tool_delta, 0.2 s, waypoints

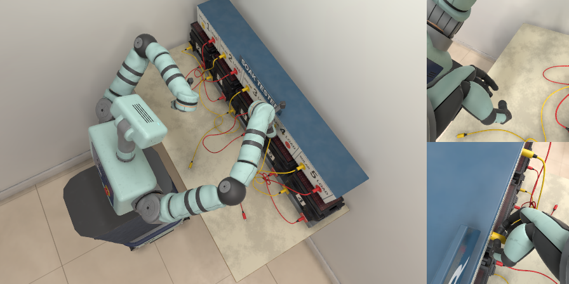R 259 1028 494, 20 75 64, 30 57 -76, 1, tips 11 30 89, 15 48 92, 6 37 53. L -96 1043 599, 39 82 42, 91 -42 -2, 14, tips 14 -21 90, 14 -58 92, 6 -37 62. Base. Camera 1265, 2 93 38, 100 -2 0

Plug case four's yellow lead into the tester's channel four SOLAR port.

R499500501500500500501t499499500i500502500m500500500 L500500501500500500501t500500501i500499500m500500500 B500500500
